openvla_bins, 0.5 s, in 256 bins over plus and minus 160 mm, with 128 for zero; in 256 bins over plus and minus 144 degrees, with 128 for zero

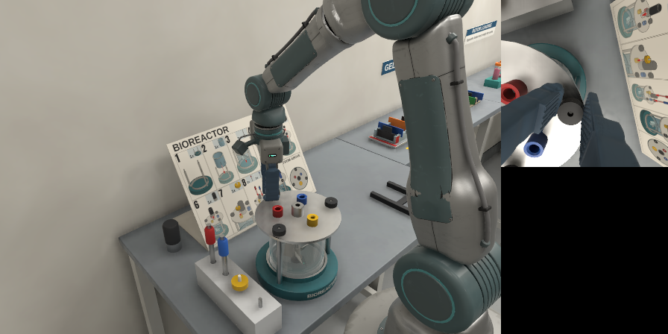R 46 55 934, 4 87 49, -10 -49 87, 26. Base. Camera 698, -4 -87 -49

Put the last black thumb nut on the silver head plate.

132 127 130 129 142 136 101 128 128 128
